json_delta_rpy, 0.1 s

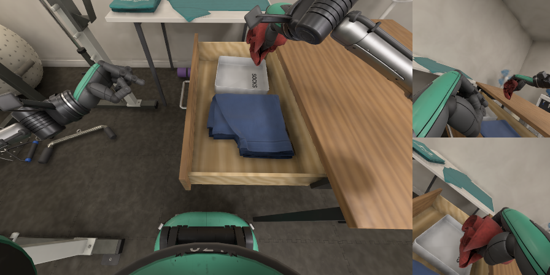R 629 -163 959, 42 1 -91, 91 2 42, 6, tips 11 39 122, 16 59 125, 4 61 125, -13 56 121, -27 55 110. L 470 164 948, 10 -97 -23, -88 2 -47, 0, tips 21 -44 81, 17 -48 125, 6 -44 74, -10 -40 66, -22 -39 60. Base. Head 0 46. Camera 178 0 1184, 51 0 -86, 0 -100 0

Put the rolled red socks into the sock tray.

{"right": {"grip": 0.00}, "base": {"forward": 1.9, "left": 0.1, "turn_left": 0.0}}
